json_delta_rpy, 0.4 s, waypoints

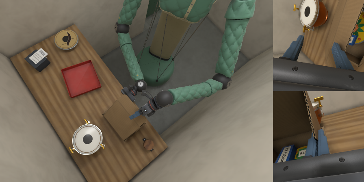R 806 -134 926, 88 -48 -8, -48 -88 -3, 2. L 852 5 1091, 59 -51 -63, -59 27 -76, 64. Base. Camera 986 -14 2002, -29 -3 -96, -40 91 9

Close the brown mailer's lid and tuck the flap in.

{"right": {"position": {"x": 0.7, "y": -0.6, "z": -0.3}, "rotation": {"roll": 0.2, "pitch": 0.7, "yaw": -0.2}, "grip": 0.00}, "left": {"position": {"x": -11.9, "y": 5.7, "z": -35.3}, "rotation": {"roll": 2.0, "pitch": 3.2, "yaw": -0.6}, "grip": 0.59}, "base": {"forward": -0.1, "left": -0.1, "turn_left": 0.0}}
